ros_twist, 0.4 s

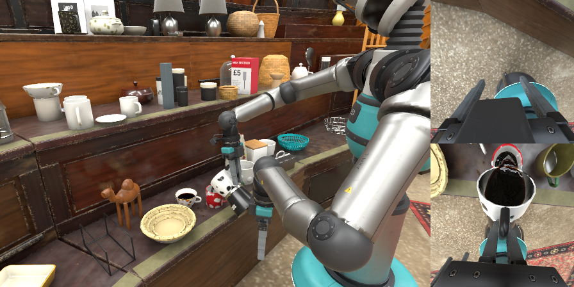R 395 -164 156, -18 9 -98, -47 -88 0, 14. L 277 93 110, 0 0 -100, 0 -100 0, 80. Camera 251 692 631, 24 -90 -35, -97 -25 -1

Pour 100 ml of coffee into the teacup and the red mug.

right_twist: {linear: {x: -0.012, y: 0.007, z: -0.018}, angular: {x: -0.32, y: -0.59, z: 0.00}}
right_gripper: {position: 0.000}
left_twist: {linear: {x: 0.000, y: 0.000, z: 0.000}, angular: {x: 0.00, y: 0.00, z: 0.00}}
left_gripper: {position: 0.080}
